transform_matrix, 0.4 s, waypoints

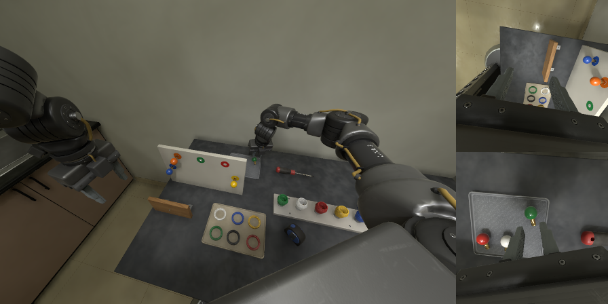R 632 -362 84, 24 -6 -97, -24 -97 0, 28. L 441 199 330, 0 0 -100, 81 -59 0, 64. Base. Head -19 45. Camera 128 -26 683, 68 -23 -70, -32 -95 0
right matrix: 0.942 -0.236 0.239 0.632 -0.229 -0.972 -0.057 -0.362 0.246 -0.001 -0.969 0.084; gripper: 0.028
left matrix: 0.587 0.810 0.001 0.441 0.810 -0.587 0.003 0.199 0.003 0.000 -1.000 0.330; gripper: 0.064
base: 0.000 0.000 0.000
head: -0.323 0.777

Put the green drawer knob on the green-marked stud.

right matrix: 0.944 -0.226 0.239 0.632 -0.220 -0.974 -0.055 -0.362 0.245 -0.001 -0.969 0.019
